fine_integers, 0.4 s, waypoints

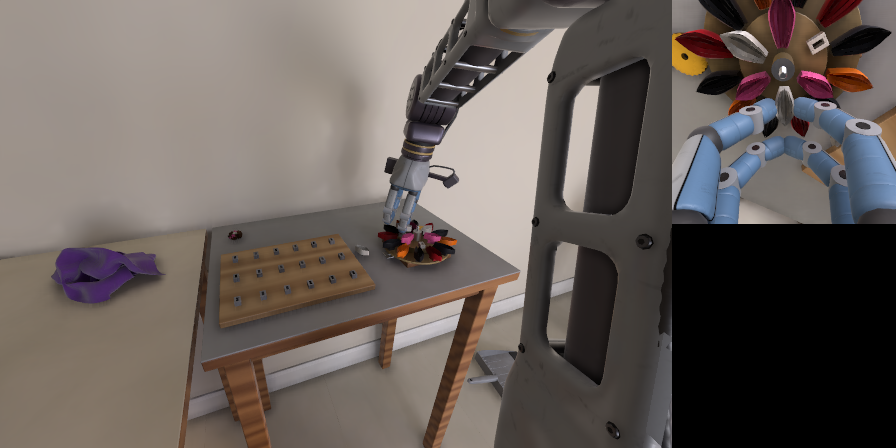R 796 -147 63, 10 10 -99, -71 70 0, 11, tips 18 -12 146, 18 14 147, -18 5 143, -18 -5 143. Base. Head -19 28. Camera 327 160 344, 83 -29 -47, -33 -94 0
79591,-14691,6295,-11643,27688,834,1064,1827,-1221,14633,1842,1444,14663,-1842,477,14332,-1842,-540,14308,0,0,0,-3340,4887

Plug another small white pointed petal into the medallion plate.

79729,-14564,5385,-11637,27684,828,0,1827,779,13633,1842,-1557,13063,-1842,-1523,13132,-1842,1360,13208,0,0,-2,-3336,4887
